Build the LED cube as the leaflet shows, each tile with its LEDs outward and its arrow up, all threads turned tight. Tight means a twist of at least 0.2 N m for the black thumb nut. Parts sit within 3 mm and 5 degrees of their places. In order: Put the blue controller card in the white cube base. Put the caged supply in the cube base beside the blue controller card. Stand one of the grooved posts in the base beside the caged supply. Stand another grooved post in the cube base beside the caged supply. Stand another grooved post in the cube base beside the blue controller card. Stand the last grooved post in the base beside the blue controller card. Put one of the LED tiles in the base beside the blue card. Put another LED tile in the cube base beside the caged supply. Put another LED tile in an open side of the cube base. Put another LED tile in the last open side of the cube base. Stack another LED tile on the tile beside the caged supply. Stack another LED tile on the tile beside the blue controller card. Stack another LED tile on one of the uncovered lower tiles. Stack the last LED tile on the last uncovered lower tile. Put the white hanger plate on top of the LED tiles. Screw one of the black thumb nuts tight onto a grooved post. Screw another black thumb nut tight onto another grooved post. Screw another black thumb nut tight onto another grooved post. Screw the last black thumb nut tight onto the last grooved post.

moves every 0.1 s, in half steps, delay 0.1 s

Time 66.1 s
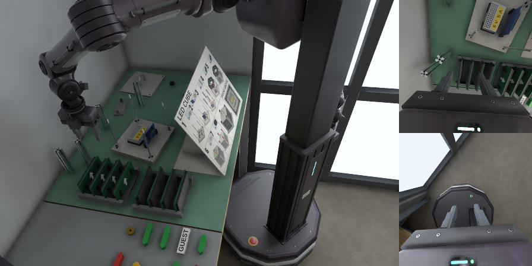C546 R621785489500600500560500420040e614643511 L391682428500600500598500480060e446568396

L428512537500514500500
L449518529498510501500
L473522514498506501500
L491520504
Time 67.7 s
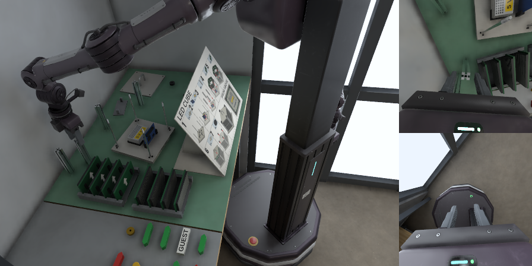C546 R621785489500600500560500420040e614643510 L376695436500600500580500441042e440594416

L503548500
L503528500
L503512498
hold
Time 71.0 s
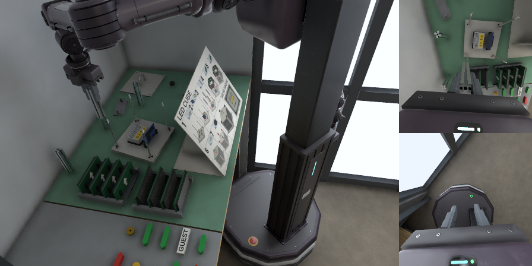C546 R621785489500600500560500420040e614643510 L401658450499600500591501459020e446567396

L508522504
L503516500
hold
L506498498500500500500
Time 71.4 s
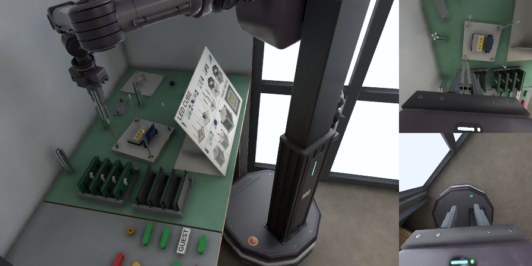C546 R621785489501600500560500420040e614643511 L403662451499600500592500461020e446568397

hold
hold
hold
L500498500
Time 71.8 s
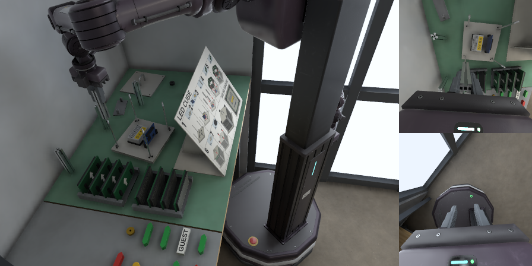C546 R621785489500600500560500420040e614643510 L403662451500600500592500461020e446568397

L502502499502500499500
L502504499
L503506498
L504508499
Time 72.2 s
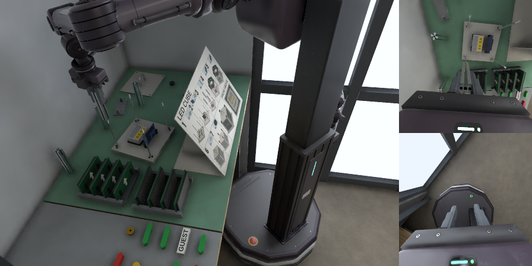C546 R621785489500600500560500420040e614643511 L403663451500600500592500461020e446568397

L503508500
L503504500
hold
hold
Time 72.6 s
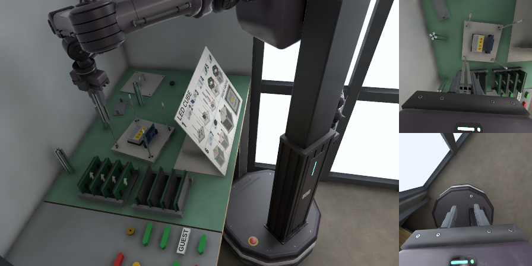C546 R621785489500600500560500420040e614643511 L403665451500600500592500461020e445569397

hold
L502510499
L502526499
L503548500
L503566500
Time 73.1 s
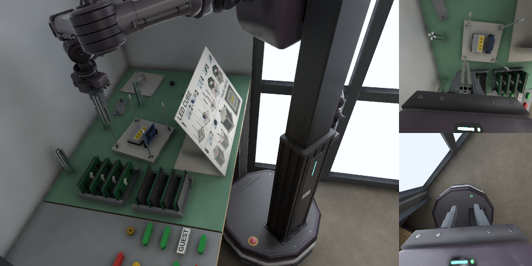C546 R621785489500600500560500420040e614643510 L403668451500600500592500461020e445571398

L503576498
L504576499
L504576499
L503574500
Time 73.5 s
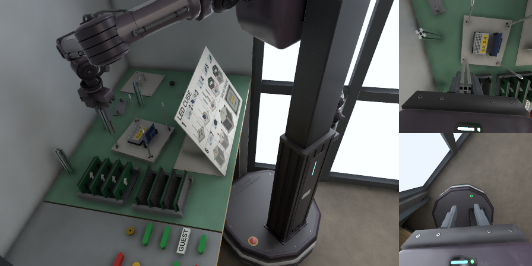C546 R621785489500600500560500420040e614643511 L403684451501600500592500461020e444580400

L503560500
L504544499
L504528499
L502516499
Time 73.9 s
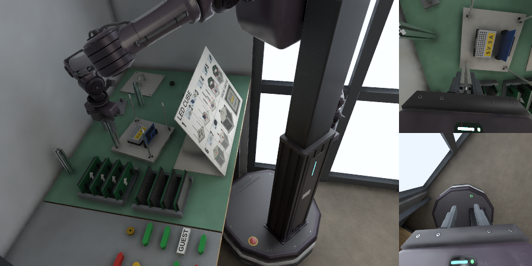C546 R621785489500600500560500420040e614643511 L403697451500600500592500461020e444589404

L503506500
hold
hold
L502500499500500500512
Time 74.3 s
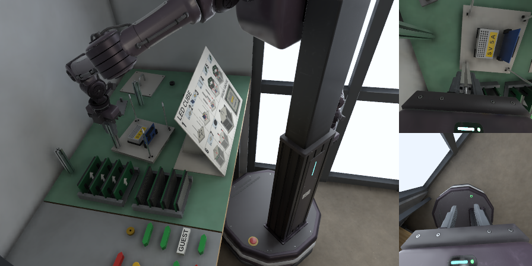C546 R621785489500600500560500420040e614643510 L403701451500600500592500461020e444591405

hold
hold
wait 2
L504498499
hold
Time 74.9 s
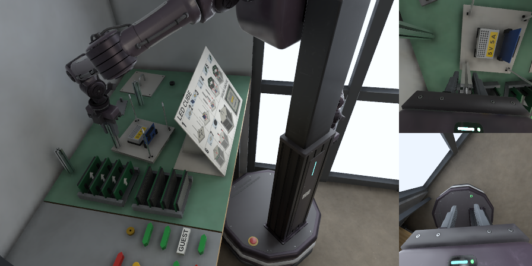C546 R621785489500600500560500420040e614643511 L403701451500600500592500461032e444591405

hold
hold
hold
hold
L502484499500500500510
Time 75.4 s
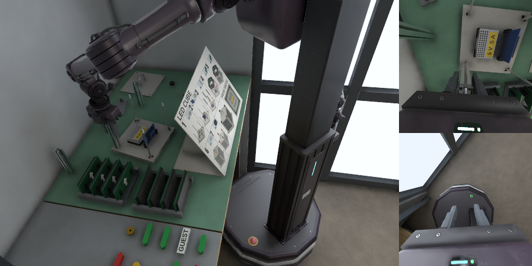C546 R621785489500600500560500420040e614643511 L403701451500600500592500461032e444591405

L503466500
L503442500
L503422500
L501418502500498500500
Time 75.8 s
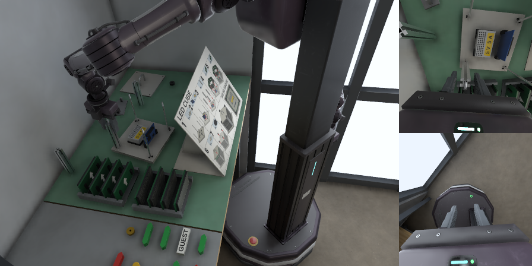C546 R621785489500600500560500420040e614643510 L403694451500600500592500461042e444586403

L497428510500496500500
L487454524500490500500
L475482540500482500500
L462502564500472500500
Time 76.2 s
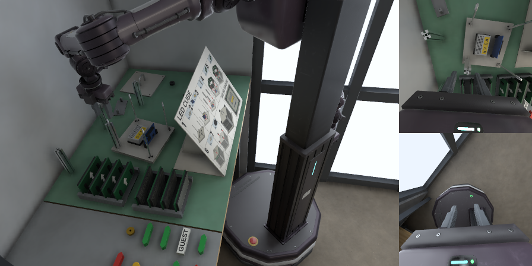C546 R621785489500600500560500420040e614643510 L401679454500600500593500464042e444581401

L451508584500464500500
L447514591500460500500e476552611
L449516590500460500500
L457514575498466501500
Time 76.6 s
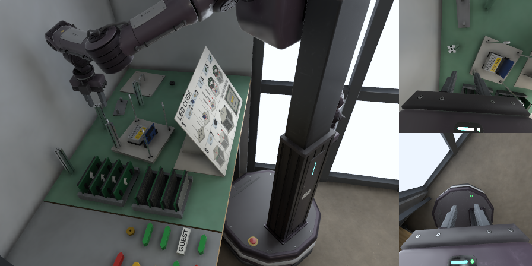C546 R621785489501600500560500420040e614643511 L391682470501600501599499490042e440594419

L471520552498476501500
L482524527500486503500
L496526508
hold
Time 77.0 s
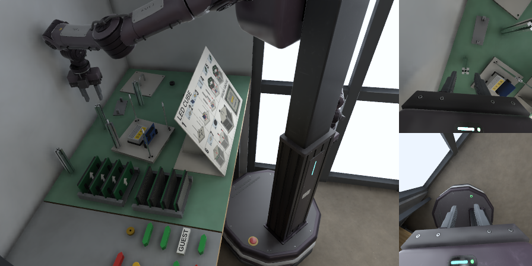C546 R621785489500600500560500420040e614643510 L383686483501600500600499509042e438598439

L502504499
hold
hold
L507506500
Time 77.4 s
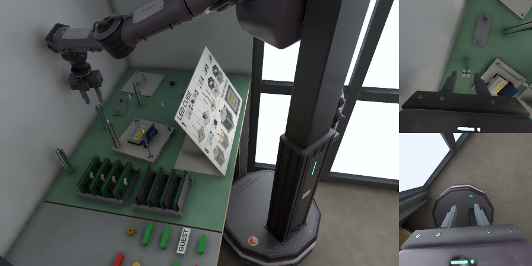C546 R621785489500600500560500420040e614643510 L383689483500600500600500509042e438599440

L508518497
L508534497
L504548499
L504552499
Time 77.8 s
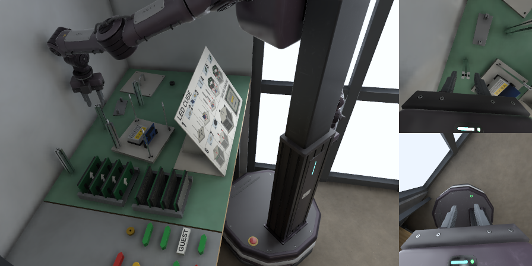C546 R621785489500600500560500420040e614643510 L383693483500600500600500509042e439600441

L504544499
L504530499
L503518498
L502508499
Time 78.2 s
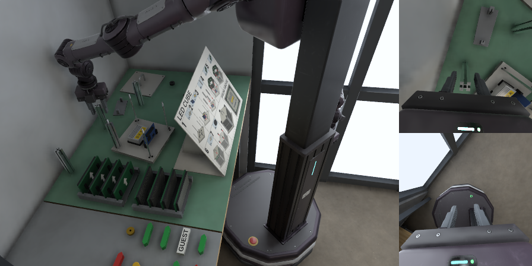C546 R621785489500600500560500420040e614643510 L384703483500600500600500509042e441603448

hold
hold
L504496499500500500460
L504496499500500500460
L504496499500500500460
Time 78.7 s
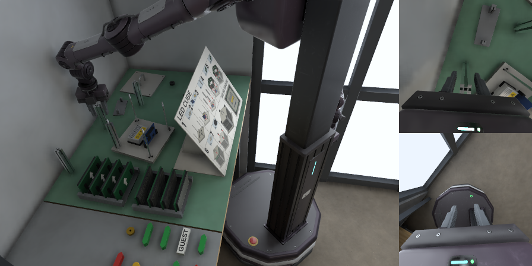C546 R621785489500600500560500420040e614643510 L383705483500600500600500509042e442604450

hold
L504498499501500502465
hold
hold
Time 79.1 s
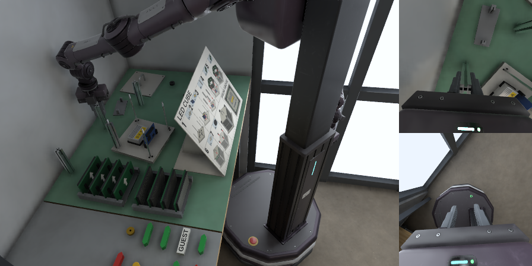C546 R621785489500600500560500420040e614643510 L384705483500600500600500509020e442604449

hold
hold
hold
L503486500500500500500
L506470501
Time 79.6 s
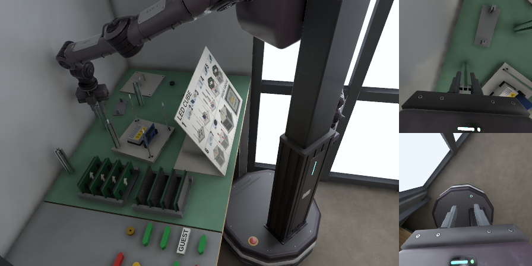C546 R621785489500600500560500420040e614643510 L384705483500600500600500509020e442604449

L516448498500504500500
L530430498500512500500
L547414501500518500500
L558406503500522500500e490464434
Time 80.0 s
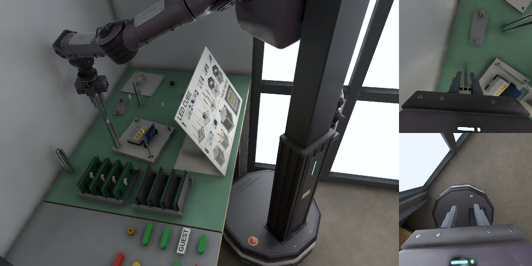C546 R621785489501600500560500420040e614643510 L388692483499600500600501503020e440602437

L562406505500526500500e487446443
L565408505499526498500e488440455
L563410506499524498500e488436466
L561414506500524497500e488428476
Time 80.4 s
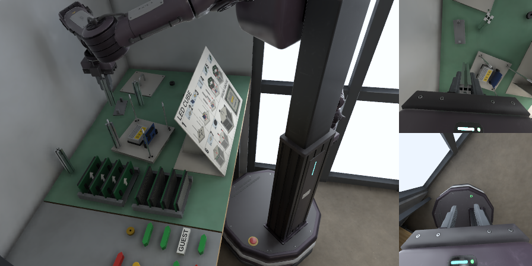C546 R621785489500600500560500420040e614643510 L401672484499600500599501484020e437591423

L562426505500526497500e492432481
L566442502499526498500e497446482
L554470501499520498500e499464488
L538494502500514500500
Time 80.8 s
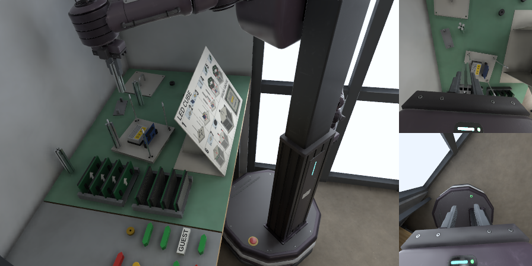C546 R621785489500600500560500420040e614643510 L414658485499600500594501466020e436577418

L521512502500508500500
L508520501
L503514500
L503504500
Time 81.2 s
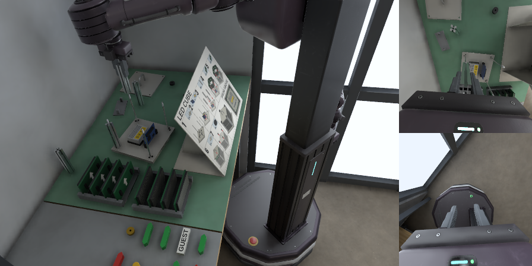C546 R621785489500600500560500420040e614643511 L418661485500600500592500461020e436576417

hold
hold
hold
L502500499
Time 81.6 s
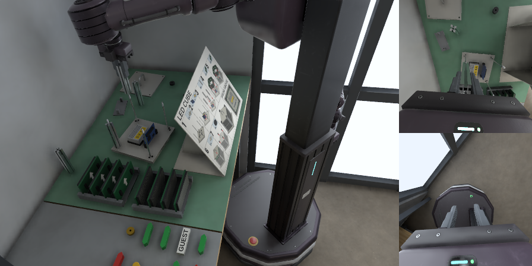C546 R621785489500600500560500420040e614643510 L418662486500600500592500461020e436576417

L503504498500502500500
L503506498
L504506499
L503506500
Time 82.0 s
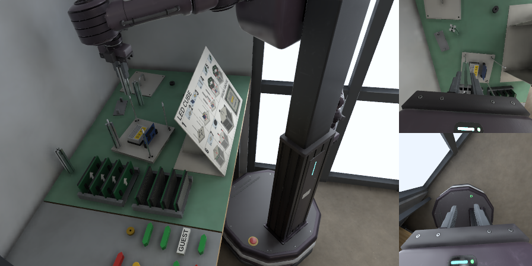C546 R621785489500600500560500420040e614643510 L418663485500600500592500460020e436576417

L503506500
L503504500
hold
hold
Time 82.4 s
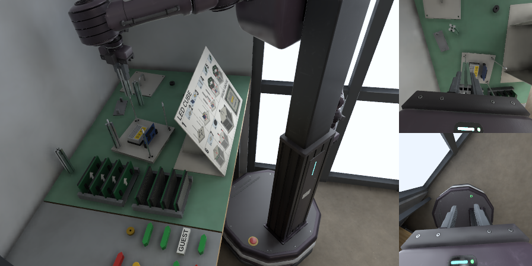C546 R621785489500600500560500420040e614643510 L418665486500600500592500460020e436577418

L503510498
L503526498
L503548500
L503566500
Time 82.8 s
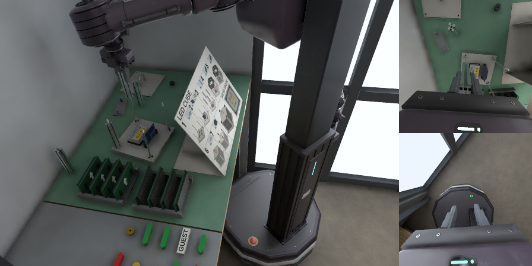C546 R621785489500600500560500420040e614643510 L418669485500600500592500461020e436577418

L504574499
L503576500
L503576500
L504572499
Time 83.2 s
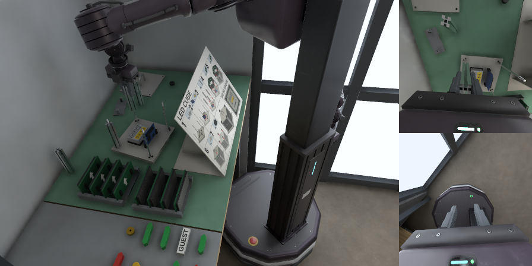C546 R621785489500600500560500420040e614643511 L418686485500600500592500460020e436583422

L504560499
L503546498e499514520
L502530499
L503516500
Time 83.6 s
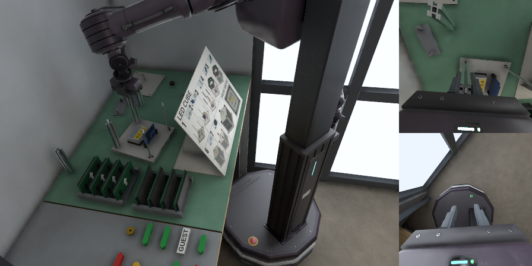C546 R621785489500600500560500420040e614643510 L418699485500600500592500460020e436588427

hold
hold
hold
L503500498500500500512
hold
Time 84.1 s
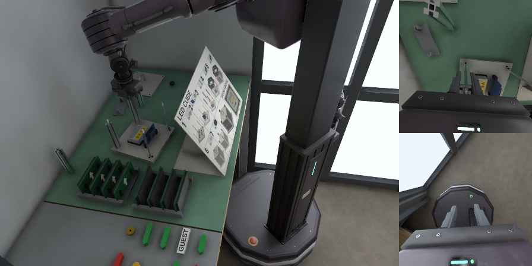C546 R621785489500600500560500420040e614643510 L418701485500600500592500460020e436589427

hold
hold
hold
hold
L503486500500500500510
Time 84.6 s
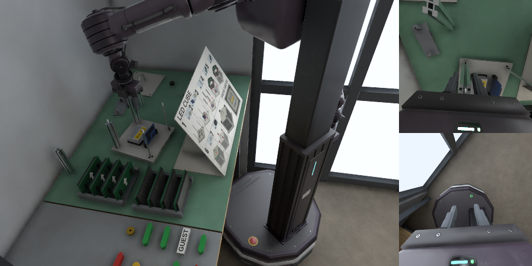C546 R621785489500600500560500420040e614643511 L418701485500600500592500460032e436589427

L503470500
L503446500
L501428502
L502422506
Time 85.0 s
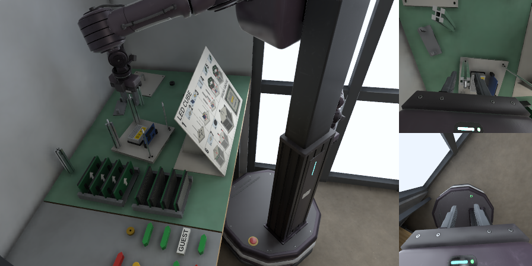C546 R621785489500600500560500420040e614643511 L418693486500600500592500460042e436586425

L502426513
L502450523
L500476534
L501496556500502500500
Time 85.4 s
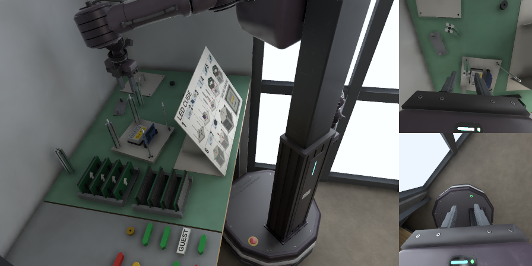C546 R621785489500600500560500420040e614643511 L418680489500600500592500460042e435582423

L500506579
L498512594500502500500
L501516598500502500500e504516603
L502520582500502500500
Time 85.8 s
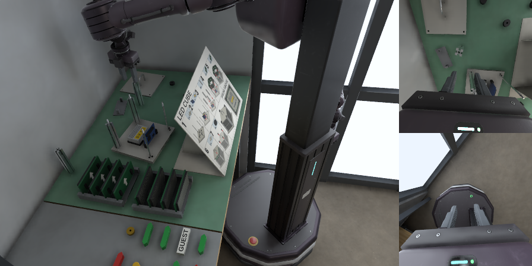C546 R621785489500600500560500420040e614643511 L417682507501600500591500459042e434585438

L500522559501502502500
L502524530
L501522509
L500512497
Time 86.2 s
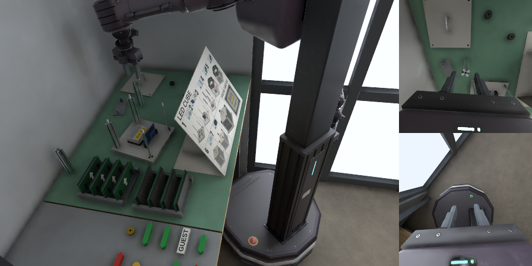C546 R621785489500600500560500420040e614643510 L417687519500600500591500458042e437589453

hold
L502500499
hold
L503498500500502500500
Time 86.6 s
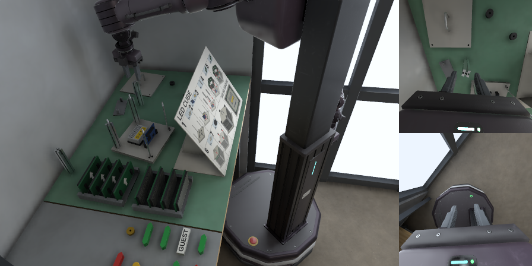C546 R621785489500600500560500420040e614643510 L416689519500600500591500458042e437589454

L503498498500508500500
L502498496500516500500
L502502496500524500500
L504512495500526500500
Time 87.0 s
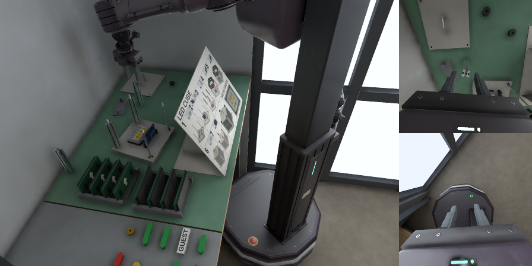C546 R621785489500600500560500420040e614643510 L416689518500600500587500450042e437589454

L503532498500516500500
L502550499
L502554499
L502550499
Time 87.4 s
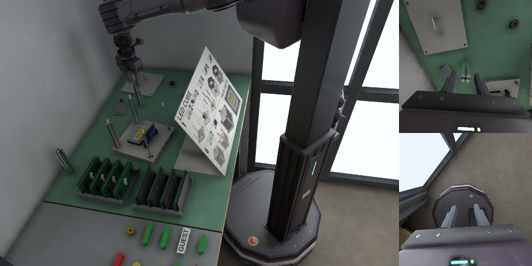C546 R621785489500600500560500420040e614643510 L417697518501600500581499442042e438592456

L502536499
L503522498
L504508499
L503502498
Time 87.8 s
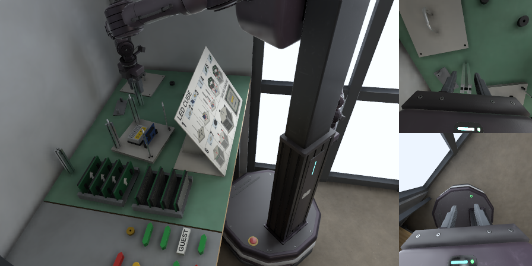C546 R621785489500600500560500420040e614643510 L417705518501600500581500442042e441596459

hold
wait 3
L500498497
hold
hold
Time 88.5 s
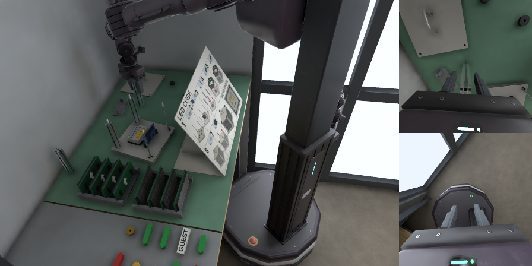C546 R621785489500600500560500420040e614643510 L416705518500600500581500442042e441597459

hold
L502498499500502500460
L502496499500502500460
L502496499500500500460
L503498498
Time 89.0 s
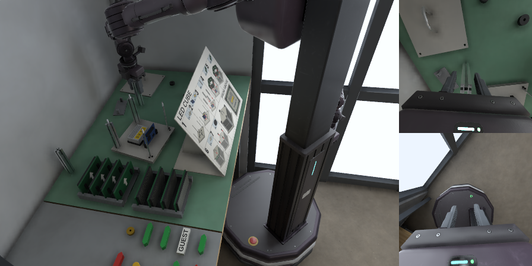C546 R621785489500600500560500420040e614643510 L416705518501600500581500441042e441597459

hold
L502498499501500502472
L502498499
L502498499500500500500
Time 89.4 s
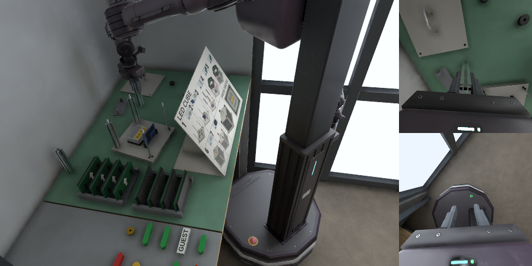C546 R621785489500600500560500420040e614643510 L416705518500600500581500442020e441597459

hold
hold
hold
hold
L503486498
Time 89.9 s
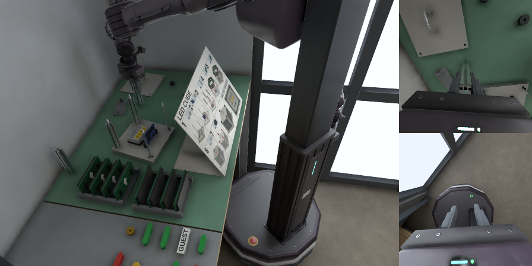C546 R621785489500600500560500420040e614643510 L416705518500600500581500442020e441597459

L507470495
L516450481500498500500
L528434463500494500500e476464441
L539428445500492500500e476458424
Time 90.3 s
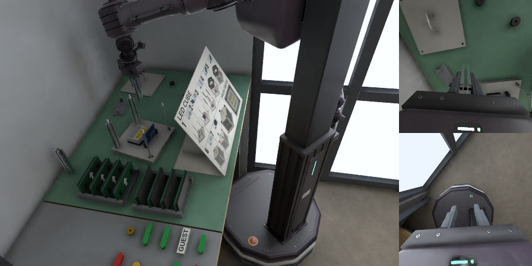C546 R621785489500600500560500420040e614643510 L419697515500600500582500443020e438594454

L552428431500492500500
L557428428499490498500
L557428428499490498500
L555430429499490498500
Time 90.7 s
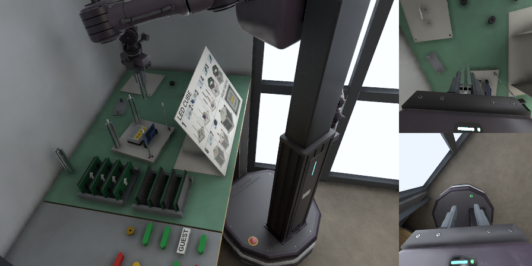C546 R621785489500600500560500420040e614643511 L429681500500600501586501449020e434585435

L555430429499490498500
L557430428499492498500
L557430428500492500500
L555440429499490498500
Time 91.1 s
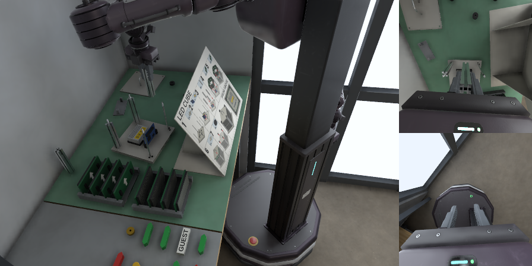C546 R621785489500600500560500420040e614643511 L441666485500600501589501454020e437578416

L551454434499490498500
L540478449497492500500
L528500468
L516516484
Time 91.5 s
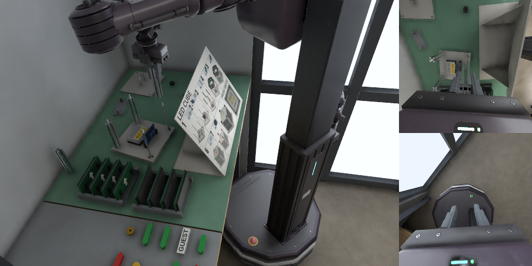C546 R621785489500600500560500420040e614643511 L451658472500600500592500460020e442573403

L505522497
L502514499
hold
hold
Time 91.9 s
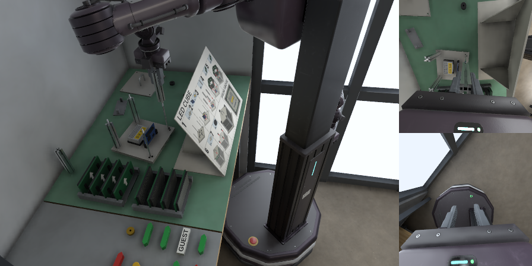C546 R621785489501600500560500420040e614643511 L451662471500600499592500460020e442573402

hold
L503498500
L501500502502500499500
L501504502
